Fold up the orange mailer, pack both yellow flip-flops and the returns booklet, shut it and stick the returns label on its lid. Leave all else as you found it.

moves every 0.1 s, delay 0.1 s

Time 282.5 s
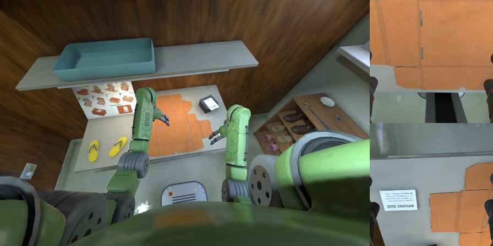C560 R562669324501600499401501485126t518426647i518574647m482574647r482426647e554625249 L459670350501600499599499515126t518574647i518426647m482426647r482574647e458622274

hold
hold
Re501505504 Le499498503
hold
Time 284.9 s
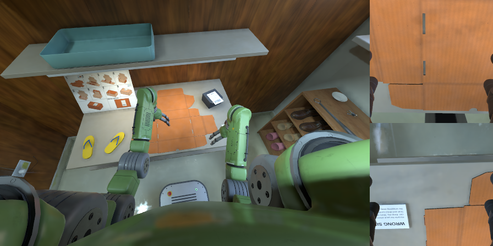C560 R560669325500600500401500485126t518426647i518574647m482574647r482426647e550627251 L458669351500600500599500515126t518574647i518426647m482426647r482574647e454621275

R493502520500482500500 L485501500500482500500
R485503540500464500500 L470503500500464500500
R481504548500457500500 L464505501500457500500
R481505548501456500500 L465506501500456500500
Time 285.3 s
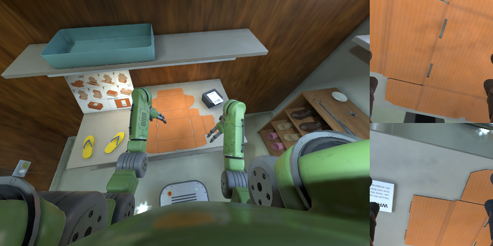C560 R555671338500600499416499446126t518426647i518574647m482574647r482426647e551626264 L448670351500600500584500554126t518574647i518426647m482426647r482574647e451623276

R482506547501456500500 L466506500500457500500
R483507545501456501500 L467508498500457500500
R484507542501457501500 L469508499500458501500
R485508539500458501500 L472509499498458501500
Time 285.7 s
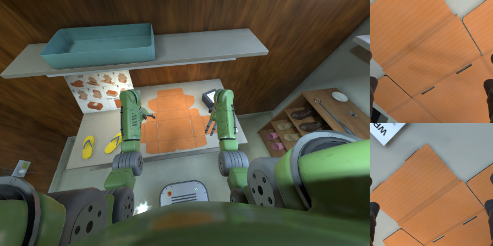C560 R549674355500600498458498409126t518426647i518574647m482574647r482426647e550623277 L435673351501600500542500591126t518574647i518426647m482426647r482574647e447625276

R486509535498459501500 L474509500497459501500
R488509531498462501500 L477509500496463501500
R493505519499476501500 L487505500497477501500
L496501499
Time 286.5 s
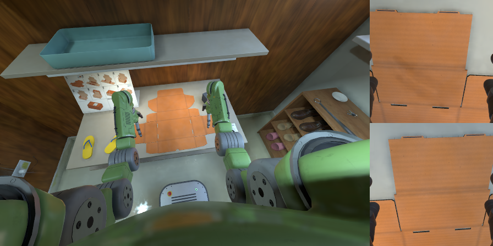C560 R543678370501600495516495401126t518426647i518574647m482574647r482426647e548617296 L424677351501600495484505599126t518574647i518426647m482426647r482574647e442625280

R499516501 L500517500
R499531500 L500532500
R500532499 L500532499
R500522499501500500500 L500521499
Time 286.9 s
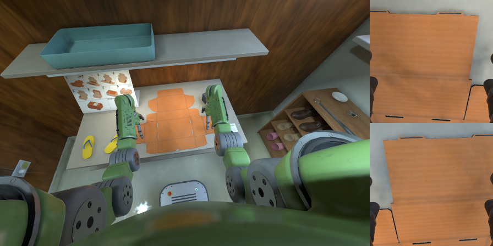C560 R543687370501600494516494401126t518426647i518574647m482574647r482426647e548619296 L425687351501600494485506599126t518574647i518426647m482426647r482574647e442627279

R500511498 L500510498
L500504497
hold
hold
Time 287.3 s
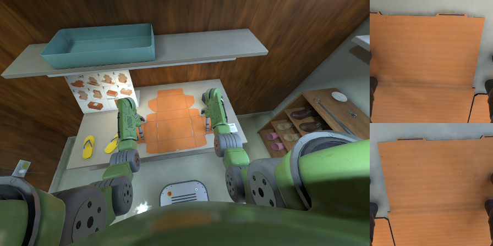C560 R543690371500600496516496401126t518425646i518574647m482574647r482425646e547621297 L424690352500600496484504599126t518575646i518426647m482426647r482575646e442627280

R498502494t500502501r500502501 L503502495t500498501r500498501
R496501489t500502501 L507501491
R495500486 L508500488
R497500483t500503501r500503501 L507500485t500497501r500497501
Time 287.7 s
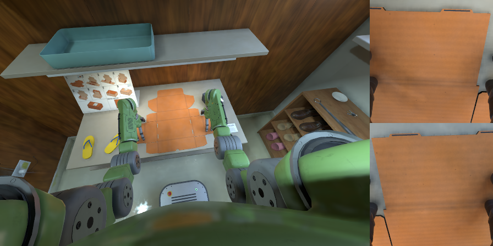C560 R542689367501600496516496401126t519425646i518574647m482574647r482424646e547622292 L426689349500600496484504599126t519575646i518426647m482426647r482576646e444629276

R500500478 L507500480499500499500r500496501
R502501474r500503501 L506500475
R504501472t500502501r500503501 L505500473r500497501
R504501474 L504500475
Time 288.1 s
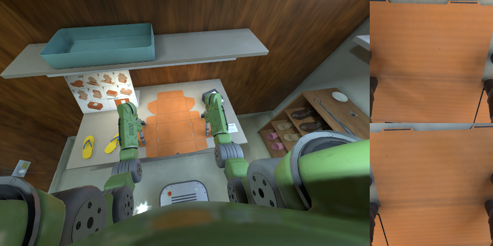C560 R542689360501600496516496401126t519426647i518574647m482574647r482425646e548624286 L428689341501600496484504599126t519574647i518426647m482426647r482574646e445631270

R502501483 L502501484r500498501
Rr500503501 L501501493
hold
R500501499
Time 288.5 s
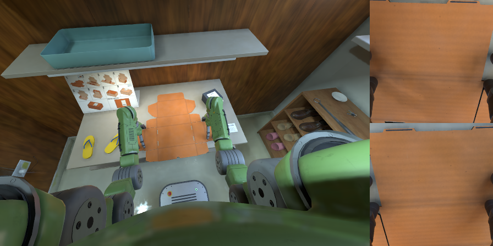C560 R543689355501600496516496401126t519427647i518574647m482574647r482426646e548626280 L429689337501600496484504599126t519573647i518426647m482426647r482574646e446633265

R500498497t500503500i500497500m500497500r500504501 L501498499t500497500i500503500m500503500r500499501
R496482493501500500500t500508499i500492500m500492500r500509500 L502482501499498500500t500492500i500509500m500509500
R489466487505500500500t500511499i500488500m500488500r500512500 L505467504499493500500t500488500i500512500m500512500
R477471471512500501500t500510499i500489499m500489499r500497499 L513472506500484501500t500490500i500511500m500511500r500501500
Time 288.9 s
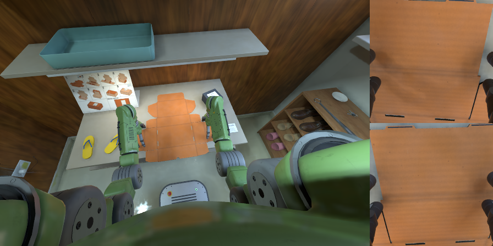C560 R541684353501600498515498401119t519433647i518568647m482568647r482433647e548625278 L430684337501600495482505598120t519568647i518432647m482432647r482573647e446633264

R467487453517500503500t500508500i500489500m500489500 L521489505500476501500t500492500i500511500m500511500
R462496443519500503500t500506500i500489500m500489500 L524498505501472501500t500495500i500511500m500511500
R462498443520500503500t500505500i500488500m500488500 L525500506501471500500t500496500i500511500m500511500
R462498444521500504500t500505500i500489500m500489500 L525500508501471500500t500496500i500511500m500511500
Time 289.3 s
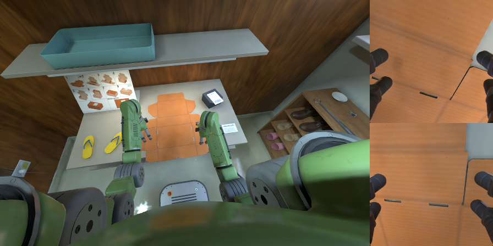C560 R526679332498596527515527405092t519444647i518552647m482552647r482428646e554630244 L440680341501600497444503583094t519557647i518448647m482448647r482574647e449632268

R462498446520500504500t500506500i500489500m500489500 L525500507500472500500t500495500i500511500m500511500
R465498450518499504500t500506500i500495500m500495500 L523500507501474501500t500494500i500504500m500504500
R469499454517499504500t500506500i500495500m500495500 L520500506501476501500t500494500i500505500m500505500
R476499464513499504500t500506500 L520500505501476500500t500494500
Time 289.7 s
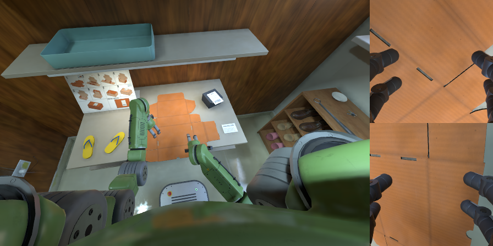C560 R511678311494585552514552416076t519451647i518543647m482543647r482428646e576627233 L449680344501600498417502555079t518550647i518456647m482456647r482574647e451633270

R487498482507499503500t500506500 L522500505501474500500t500494500
R495499494t500506500 L524500506501472500500t500494500
Rt500498500i500492499m500492499r500509502 L525501506501471500500t500494500
Rt500509500i500476496m500476496r500528505 L524500506501470501500t500498500i500514498m500514498r500484504
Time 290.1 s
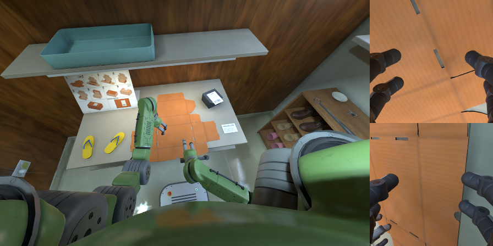C560 R508677307492582557513558419067t519457647i518540647m482540647r482429647e582627236 L459681347501600499402501518069t518543647i518458647m482458647r482574647e455633271

Rt500497500i500501500m500501500r500504500 L524500506500470501500t500507500i500501500m500501500r500498500
Rt500499500r500502498 L520500505500476500500t500503500r500495499
Rt500499500r500499497 L510499502501488500500r500495497
Rr500507498 L502499500
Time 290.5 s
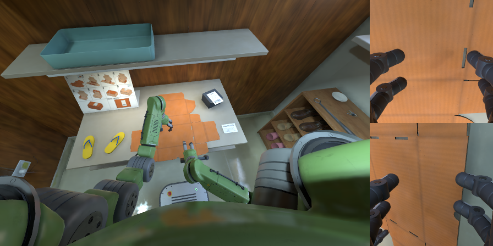C560 R508677307491582557513557419067t519456647i518539647m482539647r482440647e581627236 L467681349499600500401499485070t518546647i518461647m482461647r482565648e457632274

Rr500510499 Lt500498500r500491499
Rr500511500 Lt500496500r500489500
Rr500512500 Lr500488500
Rt500508499i500489499m500489499r500510500 Lr500488500
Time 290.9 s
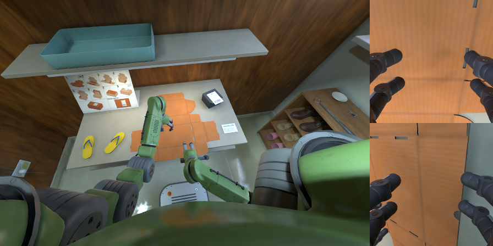C560 R508677307491582557513557419066t519459647i518541647m482541647r482451647e582627236 L467681349499600500401499485068t518543647i518460647m482460647r482555647e458632274

Rt500517497i500476495m500476495r500521498 L499499499r500489500
R499499499t500499500i500502500m500502500r500503500 L499499498t500492499i500511499m500511499r500490500
Lt500500499i500499500m500499500r500499500
Lt500500499i500499500m500499500r500499500
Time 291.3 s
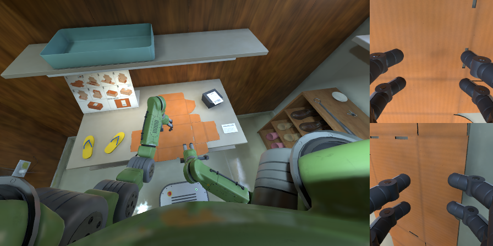C560 R508677307491582557513557419047t519467646i518530645m482530645r482465646e581627236 L467681349500600500401500485058t518538647i518464647m482464647r482542647e457632274

Lt500504500i500494500m500494500r500499500
R500501498t500503500i500497500m500497500r500503500 L500501499
R501512494t500509500i500490500m500490500r500509500 L500510499
R502525489t500512500i500488500m500488500r500512500 L500521499
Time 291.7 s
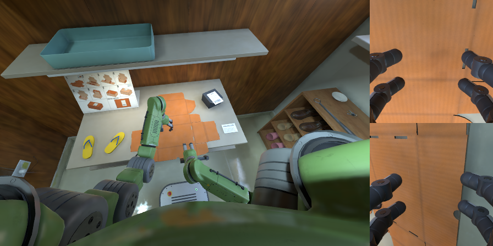C560 R508679306491582557513557419058t519463647i518537647m482537647r482462647e582627236 L467682349499600500401499485066t518541646i518459647m482459647r482541647e457633273

R501529491t500504500i500497500m500497500r500504500 L500522499
R500527497t500507498i500489498m500489498r500511498 L500516499
R498519507t500502500i500498500m500498500r500502500 L500510499
R498509516t500504499i500495499m500495499r500505499 L500506498
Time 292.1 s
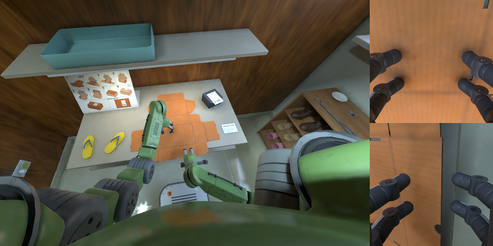C560 R508690305491582557513558419039t519472646i518527646m482527646r482473646e582629237 L467689349500600501401500485066t518541646i518460646m482460646r482542647e457634273

R497496519499500500500t500513497i500483495m500483495r500517495
R497485517497500500500t500500501i500500501m500500501r500501500
R497475515495500500500t500505499i500491498m500491498r500509498 L499506498499500500500i500499501
R497469514493500499500t500494502i500507503m500507503r500492503 L499506498
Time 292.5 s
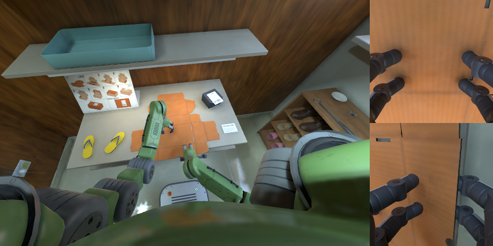C559 R507687312491584554513555417029t519478645i518523645m482523645r482480644e577630236 L467689350500600501401500485066t518541646i518460646m482460646r482542646e457634273

R496470518488500497500i500504501m500504501
R495473526483501497500i500504501m500504501
R493478532479501497500 Li500498502
R492484536479500497500i500496499m500495499
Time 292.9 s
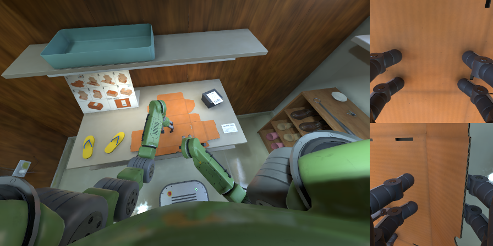C559 R506677320495593537514537408043t519474646i518533648m482533648r482475646e563630239 L467689350500600500401500484066t519541646i518459646m482459646r482541647e457633274

R493490537484500498500i500493499m500493499
R493495536491500499500i500492499m500491499 Lr500501500
R494501531i500491498m500490498
R495505525i500491498m500489498
